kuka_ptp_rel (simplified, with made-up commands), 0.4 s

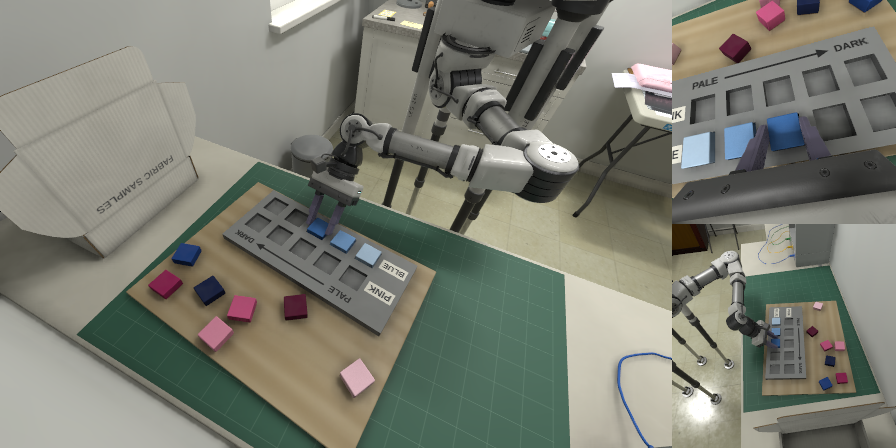R joints -61 91 92 134 129 85 -86, 719 -7 45, 60 12 -79, 19 -98 -1, 43. Torso joints 610. Base. Camera 1041 312 587, -49 -42 -76, -69 72 6

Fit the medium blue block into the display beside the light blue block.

PTP_REL {A1 -0.02, A2 -0.06, A3 0.14, A4 0.00, A5 0.16, A6 -0.09, A7 -0.02}
GRIP(54.4)
